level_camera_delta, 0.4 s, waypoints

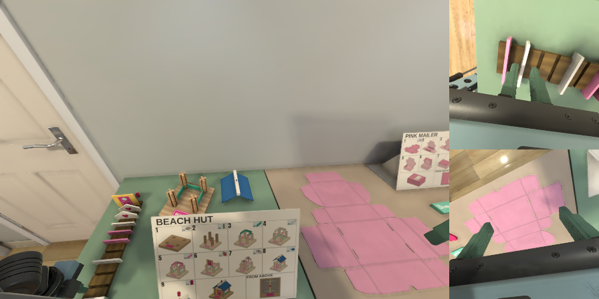R 489 330 124, 1 100 1, -100 1 10, 110. L -416 595 76, 1 100 0, -8 0 100, 20. Base. Head 5 38. Camera 662, 0 62 79, 100 0 0

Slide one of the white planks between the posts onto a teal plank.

R500500500 L500502500500500500500 B500500500
